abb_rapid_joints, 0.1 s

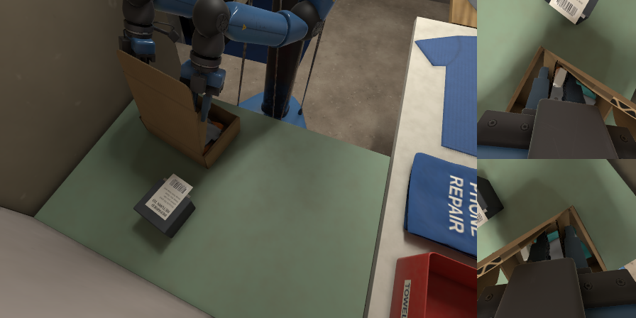R joints -1 11 114 -5 -99 30, 566 -222 217, 44 -7 -90, -46 -87 -16, 24. L joints -27 23 96 -8 -95 38, 597 -11 218, 44 -6 -90, 20 -97 16, 23. Torso joints 750. Base. Camera 897 267 702, -41 -23 -88, -44 90 -2
T_ROB_R: MoveAbsJ [-1.3,11.3,113.7,-4.6,-99.1,29.7], vmax, fine, tool0;
T_ROB_R: g_MoveTo 24.2;
T_ROB_L: MoveAbsJ [-27.0,23.1,96.3,-8.3,-94.5,38.2], vmax, fine, tool0;
T_ROB_L: g_MoveTo 23.2;
Set_torso [749.9];
Set_base [0.0,0.0,0.0];

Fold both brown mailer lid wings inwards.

T_ROB_R: MoveAbsJ [-0.8,11.1,113.9,-4.0,-98.9,26.1], vmax, fine, tool0;
T_ROB_R: g_MoveTo 23.9;
T_ROB_L: MoveAbsJ [-26.6,22.9,96.5,-7.7,-94.5,34.3], vmax, fine, tool0;
T_ROB_L: g_MoveTo 22.8;
Set_base [0.1,0.0,0.0];
